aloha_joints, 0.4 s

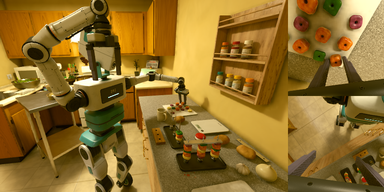R joints 169 24 -128 75 -26 115 -139, 323 -185 1383, 0 0 -100, 0 100 0, 128. L joints 110 78 -120 62 -95 74 -119, 424 715 945, 6 25 -97, -97 25 0, 43. Torso joints 391. Base. Camera 779 -590 1487, -51 79 -33, 84 54 -2
[1.912, 1.361, -2.098, 1.083, -1.651, 1.300, -2.085, 0.34, 2.950, 0.412, -2.233, 1.302, -0.448, 2.009, -2.431, 1.00, 0.391, 0.000, 0.000, 0.000]

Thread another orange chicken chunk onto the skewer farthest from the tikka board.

[1.928, 1.357, -2.139, 1.085, -1.634, 1.278, -2.080, 0.31, 2.950, 0.413, -2.233, 1.305, -0.448, 2.008, -2.430, 1.00, 0.392, 0.000, 0.000, 0.000]
